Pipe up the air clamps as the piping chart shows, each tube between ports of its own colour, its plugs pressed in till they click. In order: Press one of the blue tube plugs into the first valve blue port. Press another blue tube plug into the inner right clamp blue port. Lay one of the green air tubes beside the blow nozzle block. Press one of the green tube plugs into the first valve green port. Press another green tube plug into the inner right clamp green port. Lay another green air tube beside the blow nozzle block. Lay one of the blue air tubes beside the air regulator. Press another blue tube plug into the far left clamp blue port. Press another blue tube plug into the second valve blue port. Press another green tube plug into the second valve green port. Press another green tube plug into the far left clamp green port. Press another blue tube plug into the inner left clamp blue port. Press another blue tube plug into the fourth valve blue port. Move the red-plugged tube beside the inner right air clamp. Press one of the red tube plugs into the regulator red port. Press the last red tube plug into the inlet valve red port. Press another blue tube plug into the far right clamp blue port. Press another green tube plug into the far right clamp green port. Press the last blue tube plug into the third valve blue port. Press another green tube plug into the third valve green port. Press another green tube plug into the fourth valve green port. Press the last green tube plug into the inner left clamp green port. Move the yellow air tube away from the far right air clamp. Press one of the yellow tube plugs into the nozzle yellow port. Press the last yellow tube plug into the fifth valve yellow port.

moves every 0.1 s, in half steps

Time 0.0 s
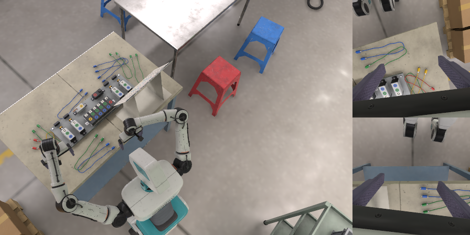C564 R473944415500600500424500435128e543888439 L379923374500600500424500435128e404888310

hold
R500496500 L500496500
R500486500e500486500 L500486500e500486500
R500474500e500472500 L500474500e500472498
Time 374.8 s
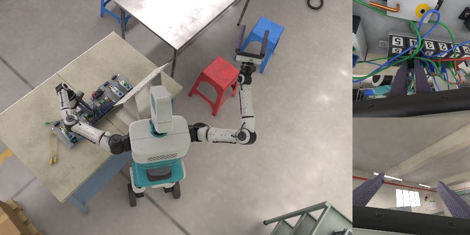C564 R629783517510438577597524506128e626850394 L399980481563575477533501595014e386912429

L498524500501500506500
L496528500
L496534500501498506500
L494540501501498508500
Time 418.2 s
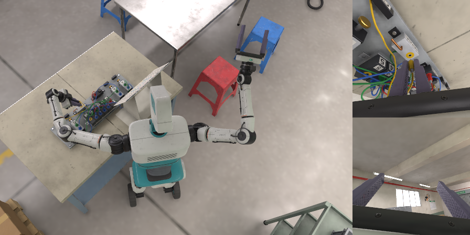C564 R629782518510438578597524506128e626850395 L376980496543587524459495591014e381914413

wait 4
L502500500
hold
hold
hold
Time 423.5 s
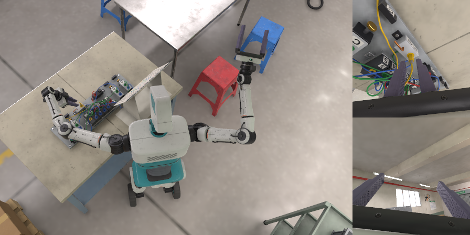C564 R629782518510438578597524506128e626850394 L371972494543588521460498592025e381912417

L450406474503516522500
L448420468503526538500
L439446459502532546500
L427470450502536546500
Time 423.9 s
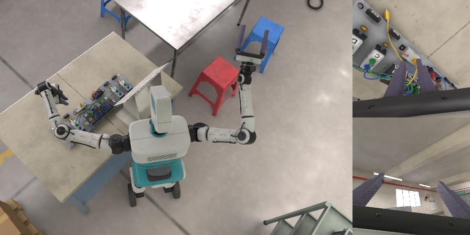C564 R629783518510438577597524506128e626850395 L358957486521597516481488597025e379905411

L420496443499538542500
L418516442497538541500
L429546448495540539500
L445572460492542535500
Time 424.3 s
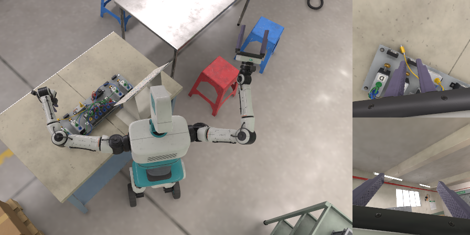C564 R629782517510438578597523506128e626850395 L342963474495599511515490598025e378904401

L463580474492546531500
L478574485492546529500
L491562493494532521500
L498550498499516508500
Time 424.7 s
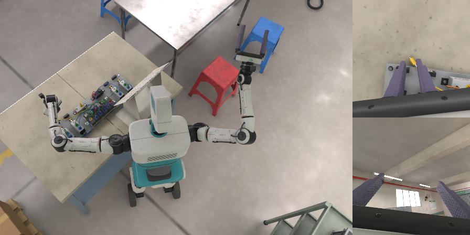C564 R629782517510438578597524506128e626850395 L338978472480597510543500590025e378906395

L500530500
L500510500500500500500
L500500500
hold
hold
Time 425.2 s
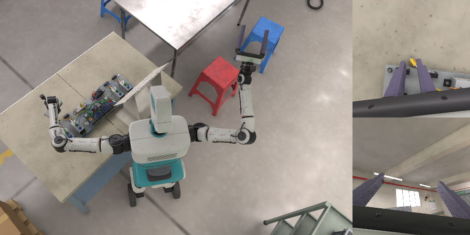C564 R629782518510438578597524506128e626850395 L337981471480597510544500590025e378906395

hold
hold
L500498500
hold
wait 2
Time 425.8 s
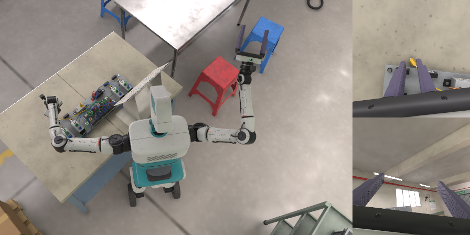C564 R629782518510438578597524506128e626850394 L337981472480597510544500590025e378906395

L498522500500496500504
L496544500500492500500
L498552500500492500500e499504512
L498546500500492500500
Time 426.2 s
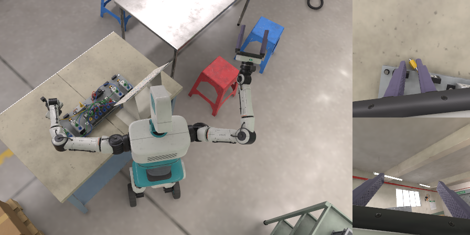C564 R629782518510438578597523506128e626850394 L337990471479597509539500592028e378908397

L498538500500492500500
L500536500500494500500
L500530500
L498522500
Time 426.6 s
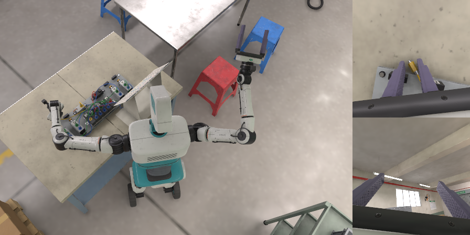C564 R629782518510438578597523506128e626850395 L337997472479597508536500593029e378909399

L500514500
L500508500
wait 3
L502500500500500500471
hold
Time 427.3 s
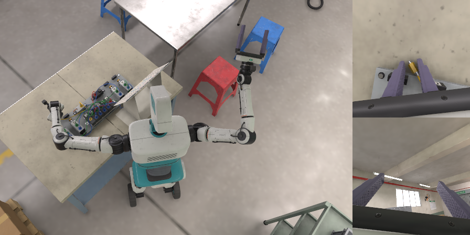C564 R629782518510438578597524506128e626850395 L336998472479597508536500593029e378910400

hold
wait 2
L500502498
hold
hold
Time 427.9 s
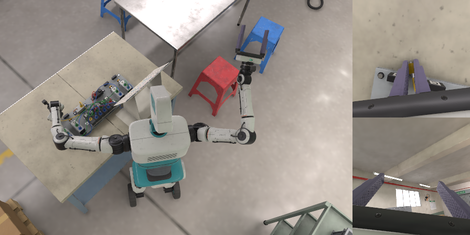C564 R629782518510438578597524506128e626850395 L336998472479597508536500593013e378910400

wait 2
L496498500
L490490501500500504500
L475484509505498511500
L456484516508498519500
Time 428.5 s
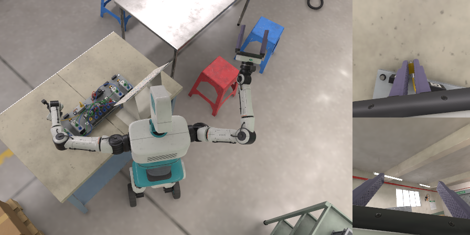C564 R629782518510438578597524506128e626850395 L334996472475596509535500594013e378910399

L440492517509498523500
L434500520509496527500
L438506520509496525500
L450508516509498521500
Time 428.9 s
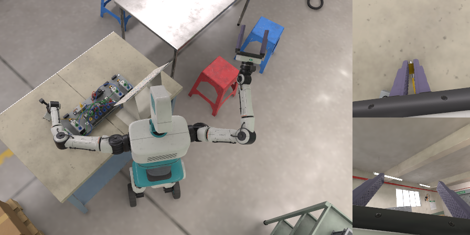C564 R629782518510438578597523506128e626850395 L321996477458590515533500594012e378911402

L463510511506500515500
L478512505503500510500
L492510501
L498504500
